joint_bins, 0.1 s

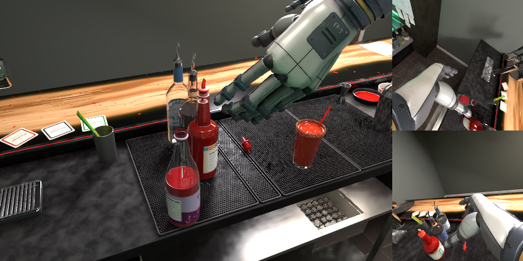R joints 103 80 -59 143 -118 93 -57, 412 -233 482, 69 37 -62, 58 -80 17, 71, tips 15 -12 123, 15 105 124, 6 44 76, -10 39 69, -22 38 62. L joints 151 60 -107 118 -90 98 -19, 431 232 514, 73 -37 -58, -11 -90 43, 96, tips 15 12 123, 21 -106 124, 4 -106 125, -13 -107 122, -28 -104 102. Torso joints 867. Camera 332 622 682, 33 -76 -56, -92 -39 0

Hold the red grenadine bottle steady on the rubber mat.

127 123 127 123 130 134 137 140 128 130 128 128 127 128 128 128 128 128 128 128 128 128 128 126 132 128 131 125 123 125 255 128 128 128 128 128 128 128 128 128 128 128 128 128 128 128 128
